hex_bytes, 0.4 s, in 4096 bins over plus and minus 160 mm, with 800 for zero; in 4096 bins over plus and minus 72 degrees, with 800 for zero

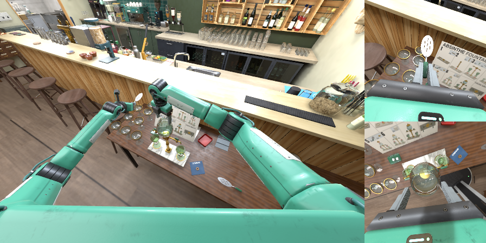R -108 525 491, 1 100 0, 82 0 -58, 80. L -349 561 670, 16 52 84, 98 0 -18, 11. Base. Camera 929, 0 75 67, 100 0 0

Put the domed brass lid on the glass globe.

987A787CC7FE80D7C79AF800800800800800800FF8800800800
